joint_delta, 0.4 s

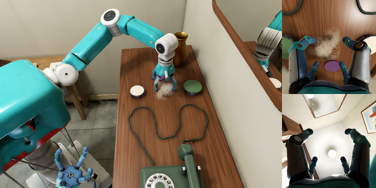R joints 30 -5 -39 87 -5 51 -23, 398 87 104, 11 45 88, -93 -27 26, 104, tips 0 -59 123, 59 0 123, 0 59 123, -59 0 123. L joints 48 115 -42 96 -68 88 -88, 367 587 59, -1 1 -100, -1 -100 -1, 91, tips 0 52 123, 52 0 123, 0 -52 123, -52 0 123. Torso joints 254. Camera 742 74 688, -48 46 -74, 73 68 -5

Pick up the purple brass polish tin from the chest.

R497500499492500507499501t500500500i500500500r500500500 L527648428729577386573501t500500500i501500500m500500500r500500500 T504
